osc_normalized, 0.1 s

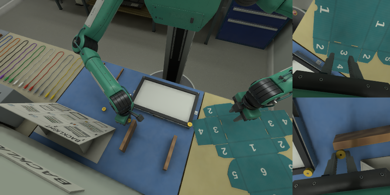R 579 -86 814, 1 0 -100, 100 0 1, 22. L 401 392 901, 0 0 -100, 86 51 0, 35. Base. Camera 793 131 1549, -44 -21 -87, -38 93 -3

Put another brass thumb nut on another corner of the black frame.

[-0.054, 0.030, 0.043, 0.000, -0.004, 0.056, 0.99, 0.000, 0.000, 0.000, 0.000, 0.000, 0.000, 0.36, 0.000, 0.000, 0.000]
